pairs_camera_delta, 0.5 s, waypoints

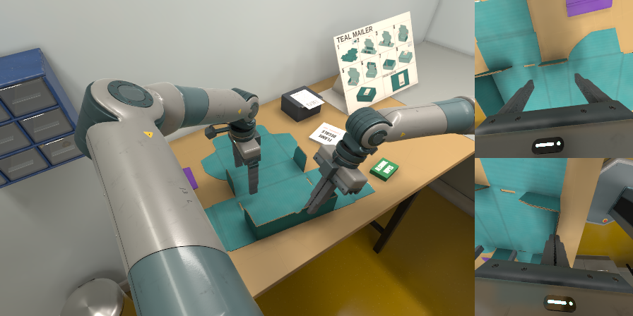R 197 132 741, -32 76 57, 36 65 -67, 2. L 25 55 852, 6 70 71, -36 -65 67, 108. Base. Camera 692, -6 -71 -71

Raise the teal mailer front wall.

R: position x=+1 y=+10 z=+8 rotation rx=-0.4 ry=+0.5 rz=+0.0 grip=-2 | L: position x=-45 y=+23 z=-3 rotation rx=+0.0 ry=-0.1 rz=+0.1 | base forward=+0 left=+0 turn_left=+0.0
